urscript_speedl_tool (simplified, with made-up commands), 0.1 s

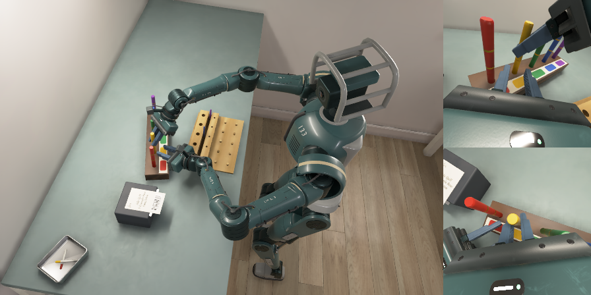R -194 1100 853, -47 81 -35, -60 -1 80, 15. L -154 1127 825, -80 29 53, 55 0 84, 30. Base. Camera 1219, 6 80 60, 100 -7 0

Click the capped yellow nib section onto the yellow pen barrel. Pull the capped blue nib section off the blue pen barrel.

right: speedl(in_tool([0.025, 0.004, -0.038, 0.00, 0.00, 0.00]), a=5)
right: rq_move(254)
left: speedl(in_tool([0.000, 0.000, 0.000, 0.00, 0.00, 0.00]), a=5)
left: rq_move(185)
set_base([0.000, 0.000, 0.00])
